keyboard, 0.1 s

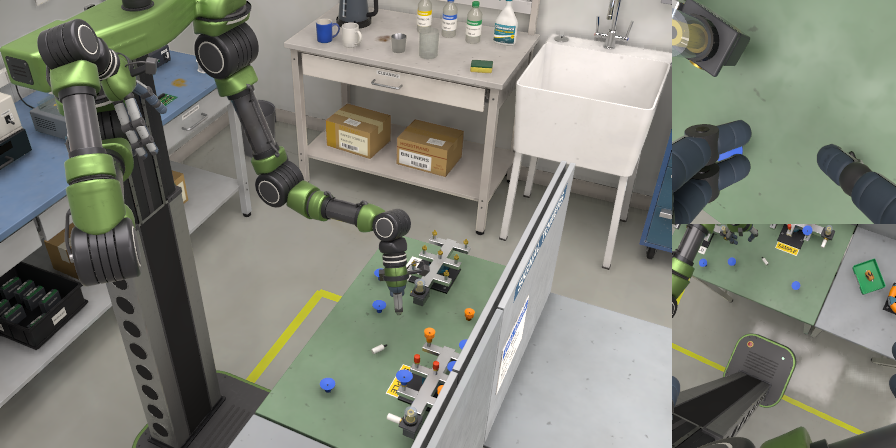R -369 680 1212, 39 92 5, 1 5 -100, 126, tips 0 -75 146, 12 74 147, -12 74 147. L 120 1321 1398, 8 98 20, 1 20 -98, 40, tips 0 29 146, 12 -28 147, -12 -28 146. Base. Camera 2285, -2 61 80, 100 3 0

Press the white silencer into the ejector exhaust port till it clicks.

L> a7 f3 s9 k1 q4 x1
